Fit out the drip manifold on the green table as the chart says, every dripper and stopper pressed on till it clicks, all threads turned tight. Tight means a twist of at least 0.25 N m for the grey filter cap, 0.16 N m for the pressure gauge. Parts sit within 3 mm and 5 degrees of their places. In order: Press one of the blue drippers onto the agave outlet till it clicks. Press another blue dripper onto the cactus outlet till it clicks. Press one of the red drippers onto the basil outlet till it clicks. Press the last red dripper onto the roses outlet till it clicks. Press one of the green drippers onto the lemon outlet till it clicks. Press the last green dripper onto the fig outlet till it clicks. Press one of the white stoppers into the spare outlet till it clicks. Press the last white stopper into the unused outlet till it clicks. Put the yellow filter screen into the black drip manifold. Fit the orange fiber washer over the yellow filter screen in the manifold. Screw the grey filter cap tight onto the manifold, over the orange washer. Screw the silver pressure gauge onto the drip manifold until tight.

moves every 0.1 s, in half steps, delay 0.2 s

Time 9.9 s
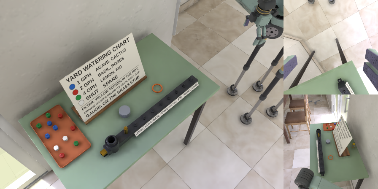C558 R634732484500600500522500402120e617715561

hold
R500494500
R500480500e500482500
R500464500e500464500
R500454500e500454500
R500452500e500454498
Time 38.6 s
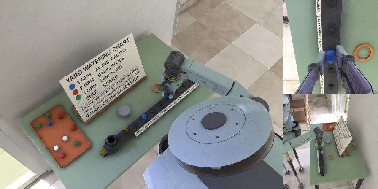C558 R531766419500600500434500575020e606721372

R505504509
R503504507
R502506502
R502512500
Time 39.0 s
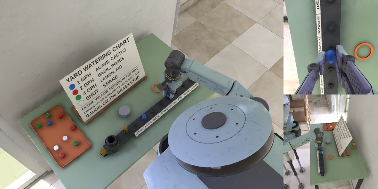C558 R532767420500600500434500575020e606722372

R500516500
R500518500
R500520500
R500518500
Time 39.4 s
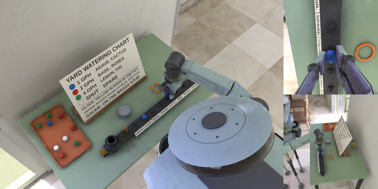C558 R532770420500600500434500575020e606723372

R500518500
R500520500
R500526500
hold
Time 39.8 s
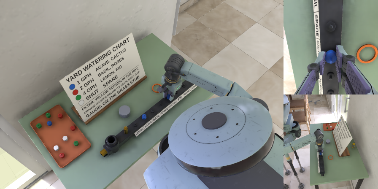C558 R532773420500600500434500575020e607725372

R500522500
R500510500
R500496500
R500494500
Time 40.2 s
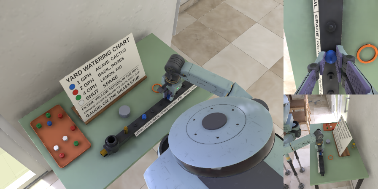C558 R532773420500600501434500575020e607725372

hold
hold
R500492500500500500512
hold
R500496500
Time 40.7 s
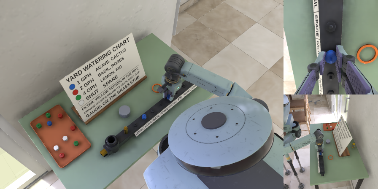C558 R532773420500600500434500575020e607725372

hold
hold
hold
R500490500
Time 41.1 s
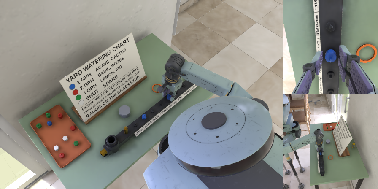C558 R532772420500600500434500575032e607724372

R500472500
R489452494
R472438485
R450448472
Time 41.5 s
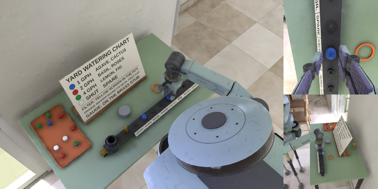C558 R532767420500600500434500575032e607723372

R426474458e465458529
R413496452e458460538
R409504449e452468547
R407508447e447494566
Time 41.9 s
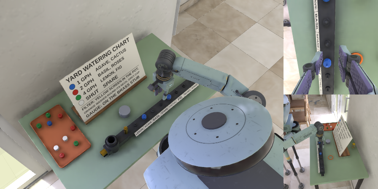C558 R519759413500600501434500575032e601715376

R405510446e438496571
R409510451e432498570
R409510449e421506575
R407510449e408518579
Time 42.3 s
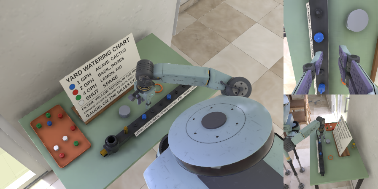C558 R498760401501600501434500575032e589710389

R409508451e402508567
R409508449e393510562
R409508447e391500547
R409508449e387502539
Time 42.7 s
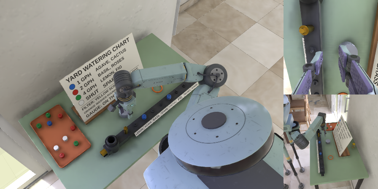C558 R478762390501600500434500575032e568711405

R407508449e381508534
R407508449e383504522
R409508451e382516516
R409508449e383518508
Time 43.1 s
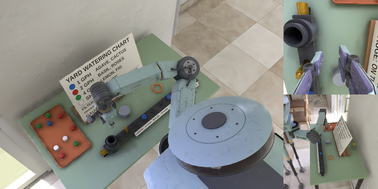C558 R457764378501600500434500575032e542712414

R409510451
R409508451
R407506449500498502500
R407508449
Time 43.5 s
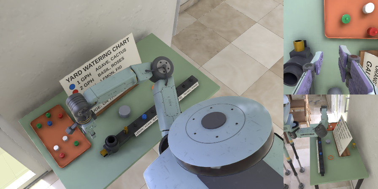C558 R437766367501600500434500575032e516713415

R409510451
R412514454
R423520459
R442526469
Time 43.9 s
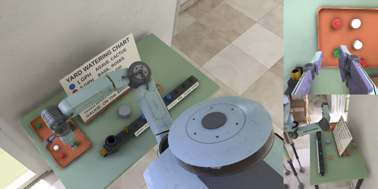C558 R417768355501600500434501575032e493712407

R464528482
R485520496
R494508501
hold
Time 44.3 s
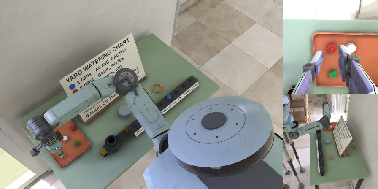C558 R406773349501600500433500575032e480715401

hold
R500514502
R500528502
R500536500
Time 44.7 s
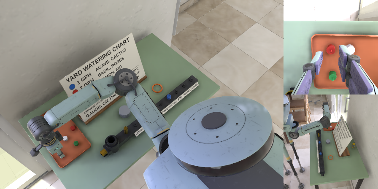C558 R406774349500600500433500575032e480715401

R500538500
R500532500
R502522500
R500512500
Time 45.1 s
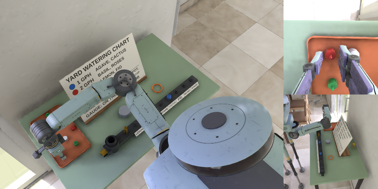C558 R406782349500600500433500575032e479719402

hold
hold
hold
R500498500500500500468
hold
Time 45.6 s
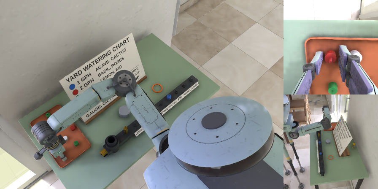C558 R406784349500600500433500575032e479720402

R500500500
hold
hold
hold
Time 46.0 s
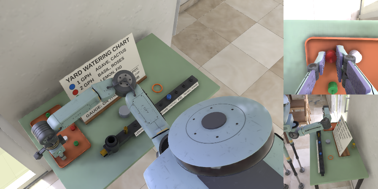C558 R406784349500600500433500575021e479720402

hold
hold
R500490500
R502474500
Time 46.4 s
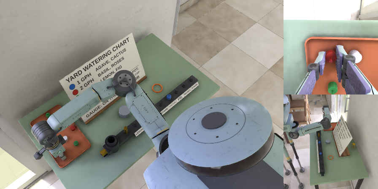C558 R406784349500600500433500575020e479720402

R517462511
R541462525
R563468538
R576478546
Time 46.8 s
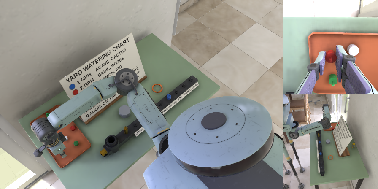C558 R408778351500600500434500575020e481718402

R585482552
R585482552
R587482554
R583482552
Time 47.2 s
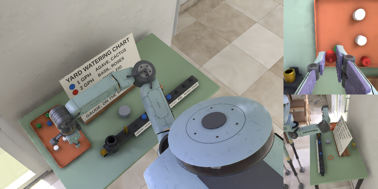C558 R425773361499600500434499575020e498714410

R585482552
R587484552
R587484552
R587484550
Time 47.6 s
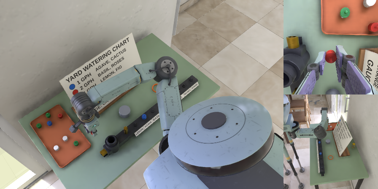C558 R444769373499600500434499575020e521714416

R587484548
R589486549
R589488549
R588488544e604510468
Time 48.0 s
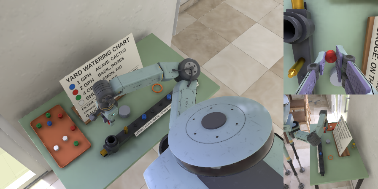C558 R463765384499600500434499575020e544717416

R593490541e609498453
R593492537e601506449
R596496535e603500435
R594502531e601500427
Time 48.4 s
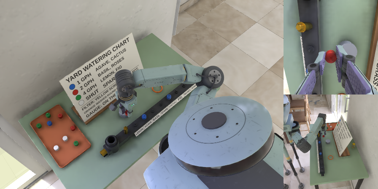C558 R483763394499600500434499575020e568720409

R591508525e590496421
R578514520e570504432
R556520515
R533524509
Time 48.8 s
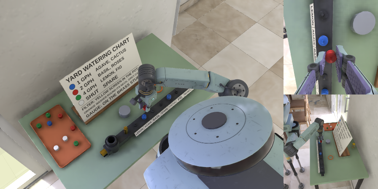C558 R504764400499600500434500575020e590721393

R514518504
R504510501
R502504500
hold
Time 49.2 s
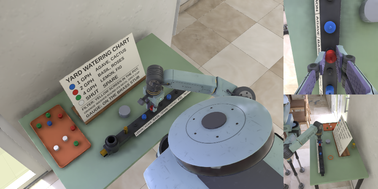C558 R510768402500600500433500575020e597725387

R500500500
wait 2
R500504500
R502508498
R502512498
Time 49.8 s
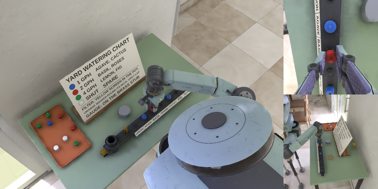C558 R511768402500600500434500575020e598725387

R500516500
R500520500
R500520500
R500520500
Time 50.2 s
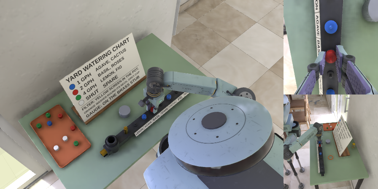C558 R511771402500600500433500575020e598727386

R500524500
R500526500
R500524500
R500510500
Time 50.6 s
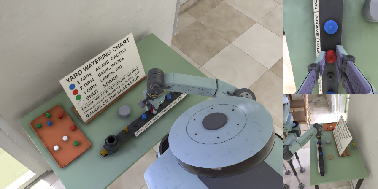C558 R511772402499600501434499575020e598728386

R500498500
R500494500
hold
hold
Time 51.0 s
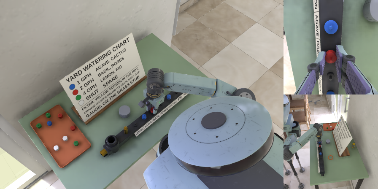C558 R511773402500600500434500575020e598728386

R500494500498500500512
hold
hold
hold
hold
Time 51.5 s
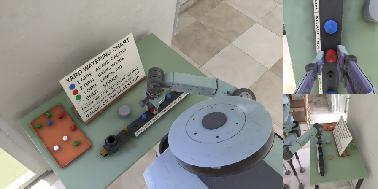C558 R511772402500600500434500575029e598728386

hold
R500490500
R500472500
R492452497
R479436491
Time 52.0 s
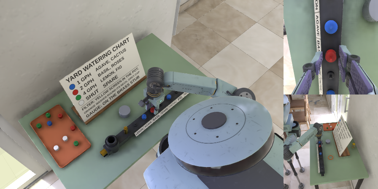C558 R511771402500600499434500575032e598727386

R458434481
R436448470e443436529
R419464465
R410478465
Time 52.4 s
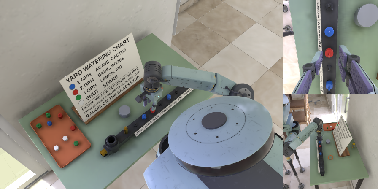C558 R506758399500600500434500575032e593719389

R404488468e405476560
R401500474e399492565
R400508478e390508566
R404514483e395504550
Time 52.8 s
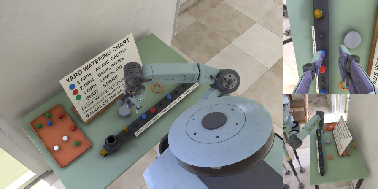C558 R487752392500600500434500575032e575708399

R401518486e392512544
R401522488e390520539
R402524490e397514526
R402526492
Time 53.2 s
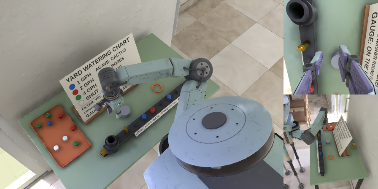C558 R465755387501600499434501575032e550708411

R400528492
R402528494
R404528495502500502500
R402532494
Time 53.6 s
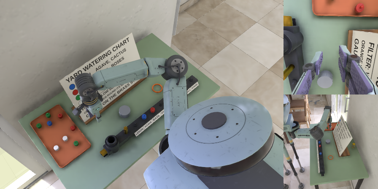C558 R443760385501600499434501575032e527710414

R410536496
R423538498
R443536499
R467532501
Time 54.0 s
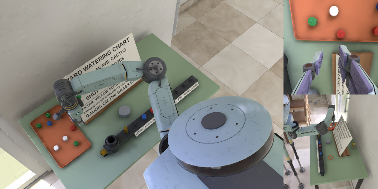C558 R422767383501600499434501575032e507712412

R488524502
hold
hold
R500500500
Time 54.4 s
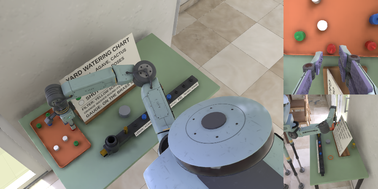C558 R414773383500600500434500575032e499716411

hold
R500506500
R500518502
R500528502
R500534500
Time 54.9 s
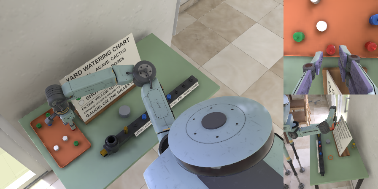C558 R413774383500600500434500575032e499716411

R500532500
R500524500
R500514500
hold
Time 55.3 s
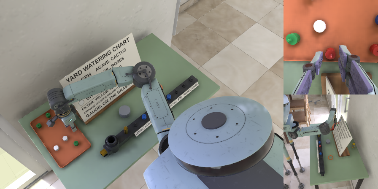C558 R413781383500600500434500575032e499719412

hold
hold
R500500500500500500468
hold
hold
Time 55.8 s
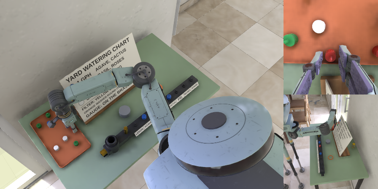C558 R413783383500600500434500575032e499720413

hold
hold
hold
hold
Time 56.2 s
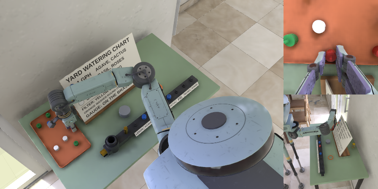C558 R413783383500600500434500575021e499720413

hold
R500490500
R500472500
R517456497
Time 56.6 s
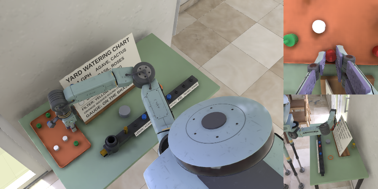C558 R413783383500600500434500575020e499720413

R544450491
R567450488
R583454485e566504519
R592462492e573516522
